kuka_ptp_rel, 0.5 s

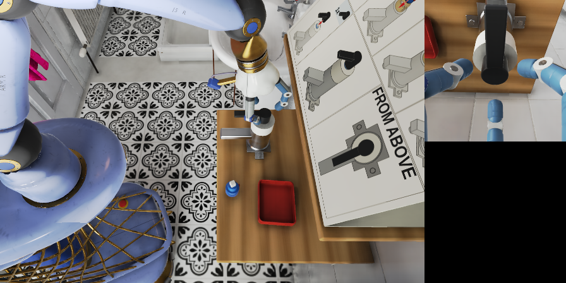R joints 8 24 2 95 -8 47 -39, 589 -84 963, 23 -11 -97, 78 61 12, 52, tips 0 -34 147, 29 17 146, -29 17 146. Torso joints 479. Camera 335 -405 1486, 18 47 -86, 92 -39 -3

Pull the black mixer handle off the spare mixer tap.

PTP_REL {A1 0.86, A2 4.68, A3 0.49, A4 -4.15, A5 1.27, A6 2.86, A7 -1.30}
GRIP(52.5)
